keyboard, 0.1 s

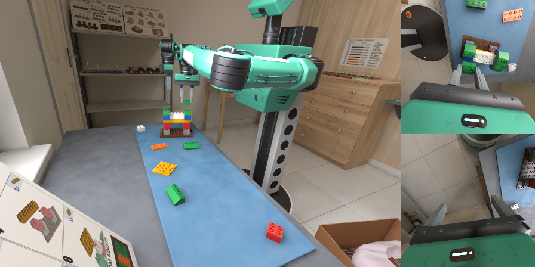R -176 209 1137, -1 100 1, 24 1 -97, 110. L -53 229 900, 0 100 0, -98 0 -19, 30. Base. Camera 401, 3 40 91, 100 -6 0

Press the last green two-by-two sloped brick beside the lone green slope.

L> d1 f4 x12
